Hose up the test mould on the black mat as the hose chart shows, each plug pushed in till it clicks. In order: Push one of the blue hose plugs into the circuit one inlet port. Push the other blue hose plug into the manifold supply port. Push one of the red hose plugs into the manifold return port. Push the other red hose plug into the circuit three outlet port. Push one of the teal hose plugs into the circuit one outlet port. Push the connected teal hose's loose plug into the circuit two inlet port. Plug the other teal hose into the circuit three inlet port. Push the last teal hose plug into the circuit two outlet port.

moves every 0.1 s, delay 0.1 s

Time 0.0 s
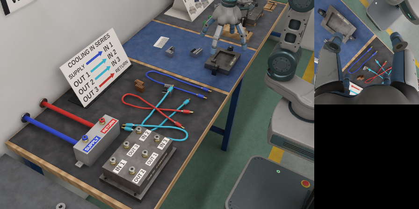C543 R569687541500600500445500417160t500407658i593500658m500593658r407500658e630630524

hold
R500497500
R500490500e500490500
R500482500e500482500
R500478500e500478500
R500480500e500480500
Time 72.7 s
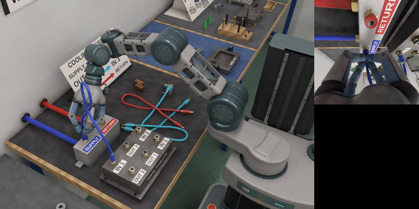C543 R438716447480581444536453419015t500484656i515500656m500518657r482500657e511648472

Rm500506500r494500500
Ri503500500m500502500r498500500
hold
hold
hold
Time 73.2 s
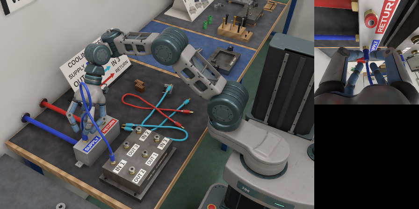C543 R438715447480581444536453419034t500473657i526500657m500527657r473500658e511648472

hold
hold
R502497505
R505491515
R509485522
R513483524
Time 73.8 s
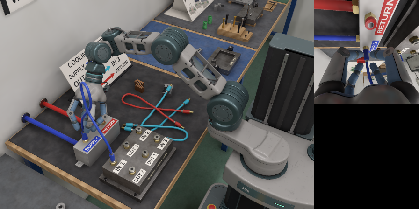C543 R439714450480581444536453419034t500473657i526500657m500526657r473500658e511648473

R519484519502503497500
R527488514506509491500
R536492508511516486500e539458483
R545497504515521482500
R551500502517524481500
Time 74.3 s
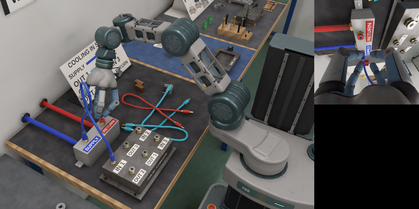C543 R450707459483587454520457412034t500473657i526500657m500526657r473500658e522639473

R552503499518525483500
R552506497519526484500
R552507496519528485500
R551508495519529487500
R550510495518529488500
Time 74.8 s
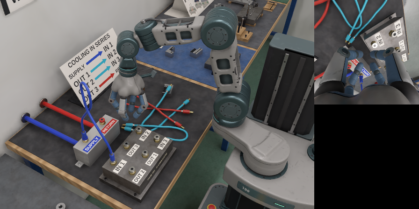C543 R478709459497599488467487407034t500473657i526500657m500526657r473500658e547623456

R549511496517530489500
R548513497515532489500
R545514501511533489500
R542514507506534488500e500500501
R534514516500533487500
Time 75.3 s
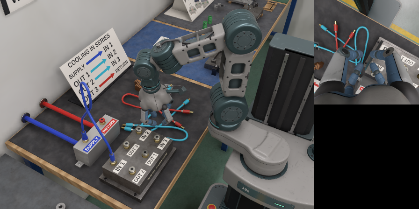C543 R505716459518598510422520440034t500473657i526500657m500526657r473500658e558621448

R522512526493530486500
R507510536487526486500
R495508547482523485500
R490507548482519487500
R489506538486513490500
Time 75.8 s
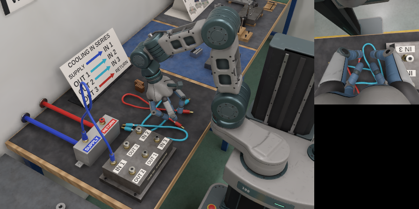C543 R515721473542589480410538481034t500473657i526500657m500526657r474500658e543625460

R489504527490508493500
R489504524491507494500
R489505525490507493500
R490507525489507492500
R491509522489507491500
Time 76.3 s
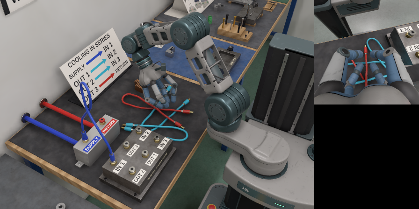C543 R510723490548574453413549488034t500473657i526500657m500526657r474500658e525640478

R492511517489506492500
R496514510491505494500
R499514502495503496500
R500508497498501498500
R500502498
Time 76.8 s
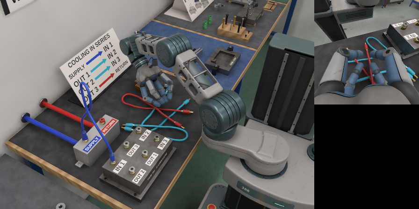C543 R507729497550558436419557488034t500473657i526500657m500526657r474500658e515662486

hold
hold
hold
R505501492501496500500
R510502483501493501500
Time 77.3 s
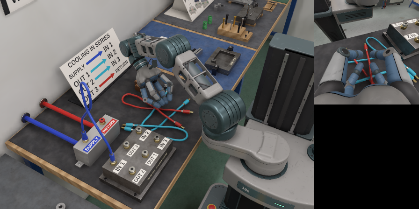C543 R507729496551557436419557488034t500473657i526500657m500526657r474500658e515662486

R514505477502490502500
R515509477502489502500
R515514480501492502500e514481513
R515518484501495501500
R512519489
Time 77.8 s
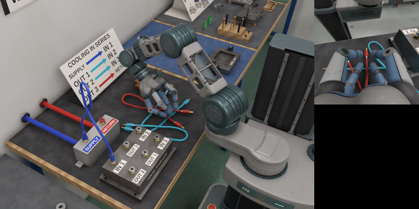C543 R514734486559560447421556476034t500473657i526500657m500526657r474500658e519651486

R508517494t500505500i494500500m500495500r506500500
R503514498t500511500i488500500m500489500r512500500
R501511500t500511500m500488500r512500500
R501508500t500503499i495500498m500495498r505500498
Rt500511495i483500491m500481491r519500490
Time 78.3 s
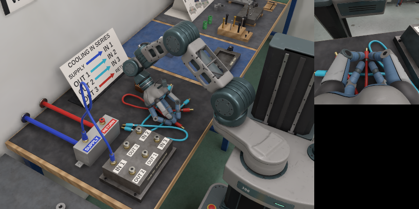C543 R517741483560561448421556475019t500482657i518500658m500520658r481500658e522652490

Rt500504500i496500500m500499499r507500499
Rt500502502i499500502m500502501r499500501
Rt500500502i503500504
Rt500504501i498500502r498500500
Rt500505500i496500501
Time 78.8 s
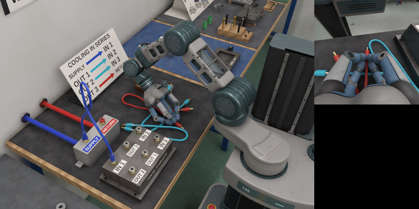C543 R517742483559562449421555475012t500486658i512500657m500517657r484500657e522652490

Rt500505500i495500500
Rt500507499i494500499
Rt500507499i492500499
Rt500508499
R501501499t500508498i491500498
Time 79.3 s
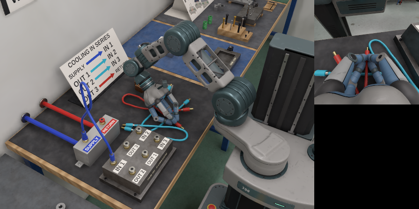C543 R517742483559562449421555475008t500490660i511500660m500517656r484500657e522652490

R501497499t500518489i475500484m500482491r519500490
R501490499t500519489i474500484m500481491r520500490
R501482500t500519488i473500483m500480490r522500489
R501479500t500519489i473500483m500481490r520500489
R500479500t500520488i472500482m500480489r521500488
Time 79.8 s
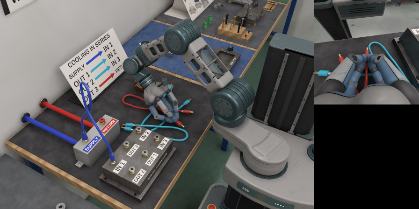C543 R518738483560561448421556475004t500492660i509500660m500515656r486500657e523650489

R500485500t500521488i471500481m500479488r522500487
R500493500t500522487i470500480m500478487r523500486
Rt500522486i469500478m500477486r524500485
Rt500523485i468500477m500476485r525500484
Rt500524485i467500477r526500484
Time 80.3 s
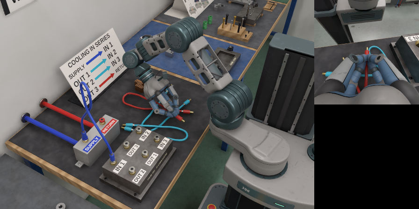C543 R518731483560561448421556475003t500492660i509500660m500514656r487500657e523646486

Rt500524484i466500475m500475483r527500482
Rt500525484i465500475m500474483r528500482
Rt500525483i464500473m500473482r529500481
Rt500526483i463500472m500472481r529500480
R499492501501500502500t500527482i462500471m500471480r530500479
R497479503504500505500t500527481i461500470m500470479r531500478
R496464505508500509500t500528481i460500469m500469478r532500477
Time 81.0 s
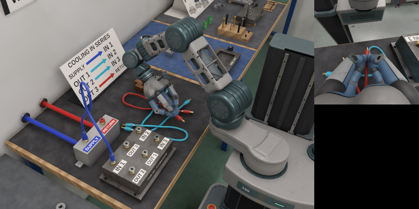C543 R517730483559562448421555475002t500493659i509500660m500513656r487500656e524645485

R495451507511500513500t500529480i459500467m500468477r533500476
R497443507512500515500t500529479i459500466m500468476r534500475
R500441505514501516500t500530479i458500465m500467475r535500474
R504441503515501517500t500531478i457500464m500466474r535500473
R507442502516500518500t500531477i456500463m500465473r536500472
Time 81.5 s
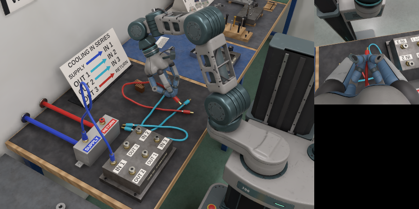C543 R515705487542583463409539485001t500493659i509500660m500513656r487500656e538628468

R510444500516500519500t500532476i455500461m500464472r537500470
R511447498517500519500i455500460m500464471r538500470
R511450495517500519500t500533475i454500459m500463470r538500469
R511452495516499518500i453500458m500462469r539500468
R508455494516498517500t500534474i453500457m500461468r540500467
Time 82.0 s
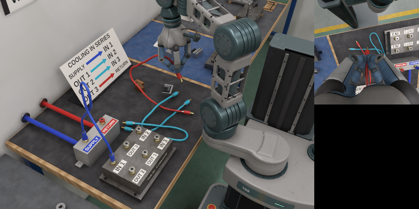C543 R519677487509599491401508493001t500493659i509500660m500513656r487500656e554621434

R504458496515497516500t500535473i452500455m500461467r541500465
R500461499513497515500t500535472i451500454m500460466r541500464
R493461500512496514500t500536471i451500452m500459464r542500463
R484460502511495513500i450500451r543500462
R476458504509494512500t500537470i450500450m500458463r543500461
